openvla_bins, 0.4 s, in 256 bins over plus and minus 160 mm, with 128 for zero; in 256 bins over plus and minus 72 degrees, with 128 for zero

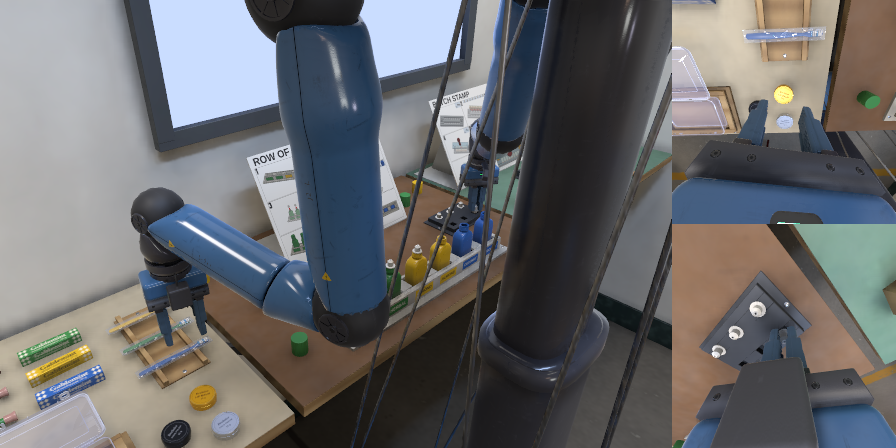R 403 -54 1443, 2 87 49, 99 -9 11, 11. L -254 178 839, 2 87 49, 88 -25 40, 45. Base. Camera 710, -2 -87 -49

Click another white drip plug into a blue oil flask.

121 102 74 128 128 128 0 128 128 128 128 128 128 122 128 128 128
